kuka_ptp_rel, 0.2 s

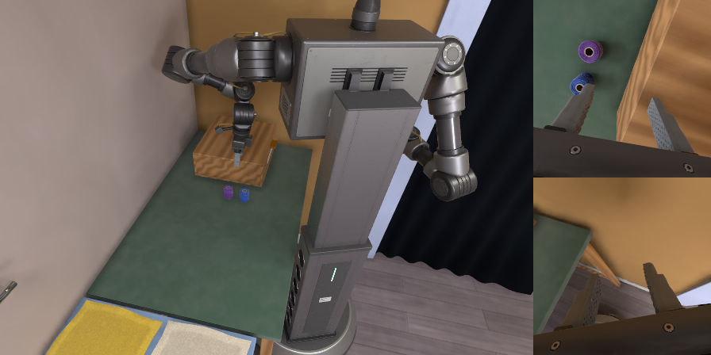R joints -33 14 -3 133 -13 -54 16, 340 -248 188, 69 13 -72, 20 -98 2, 50. L joints 68 39 -118 130 -73 -41 -105, 286 288 160, 3 8 -100, 96 -26 0, 64. Torso joints 941. Base. Camera -757 387 969, 74 -16 -65, -16 -99 6

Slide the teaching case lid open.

R: PTP_REL {A1 -0.05, A2 -0.05, A3 0.02, A4 -0.04, A5 0.04, A6 0.08, A7 -0.10}
L: PTP_REL {A1 2.84, A2 -5.57, A3 -0.59, A4 -3.65, A5 1.08, A6 4.11, A7 0.86}
L: GRIP(67.2)
